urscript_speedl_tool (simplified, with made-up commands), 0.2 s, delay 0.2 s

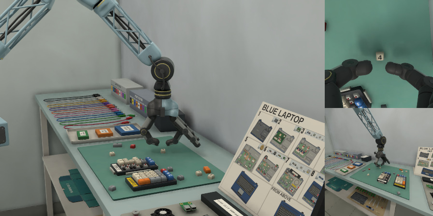R -3 522 1585, -1 100 -1, 100 1 0, 22, tips 0 -24 158, 30 125 157, 0 22 160, -30 124 157. Camera 561, 0 24 97, 100 1 0

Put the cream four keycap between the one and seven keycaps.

speedl(in_tool([0.002, 0.004, 0.006, 0.01, -0.01, -0.03]), a=5)
rq_move(217)
set_thumb([0.000, 0.000, 0.000])
set_index([0.000, 0.000, 0.000])
set_middle([0.000, 0.000, 0.000])
set_ring([0.000, 0.000, 0.000])
